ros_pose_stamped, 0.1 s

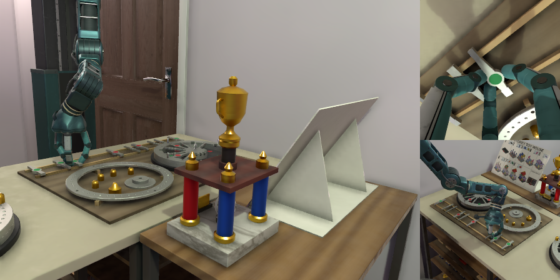R 357 -278 28, 0 0 -100, 94 33 0, 19, tips 0 -13 153, 23 13 155, -11 7 154. Base. Camera 1260 -828 353, -56 79 -24, 81 59 5
pose: {position: {x: 0.3571, y: -0.2776, z: 0.0277}, orientation: {x: -0.579, y: -0.815, z: 0.001, w: 0.000}}
gripper: {position: 0.0187}
thumb: {thumb_x: 0.0000, thumb_y: -0.0128, thumb_z: 0.1532}
index: {index_x: 0.0233, index_y: 0.0135, index_z: 0.1547}
middle: {middle_x: -0.0114, middle_y: 0.0066, middle_z: 0.1535}
base: {forward: 0.0000, left: 0.0000, turn_left: 0.000}

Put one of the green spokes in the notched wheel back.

pose: {position: {x: 0.3571, y: -0.2779, z: 0.0270}, orientation: {x: -0.579, y: -0.815, z: 0.001, w: 0.000}}
gripper: {position: 0.0038}
thumb: {thumb_x: 0.0000, thumb_y: -0.0107, thumb_z: 0.1525}
index: {index_x: 0.0172, index_y: 0.0100, index_z: 0.1530}
middle: {middle_x: -0.0093, middle_y: 0.0056, middle_z: 0.1523}
